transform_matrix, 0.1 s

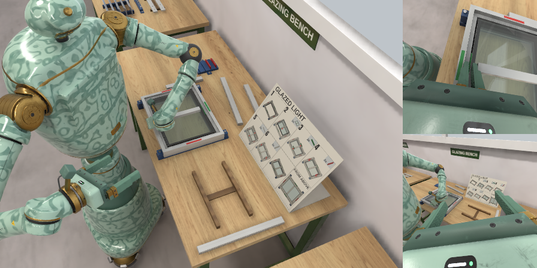R 407 -284 1311, 30 94 -18, 93 -24 29, 110. L 202 202 916, -49 49 -72, 70 72 1, 7. Base. Camera 795 -643 2017, -26 59 -76, 91 41 0
right matrix: -0.224 0.927 0.300 0.407 0.254 -0.242 0.937 -0.284 0.941 0.286 -0.181 1.311; gripper: 0.110
left matrix: -0.521 0.698 -0.491 0.202 0.500 0.716 0.487 0.202 0.692 0.008 -0.722 0.916; gripper: 0.007
base: 0.000 0.000 0.000

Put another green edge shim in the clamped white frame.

right matrix: -0.224 0.927 0.300 0.408 0.254 -0.242 0.937 -0.284 0.941 0.286 -0.181 1.311
left matrix: -0.521 0.698 -0.491 0.202 0.501 0.716 0.486 0.202 0.691 0.007 -0.723 0.925; gripper: 0.009
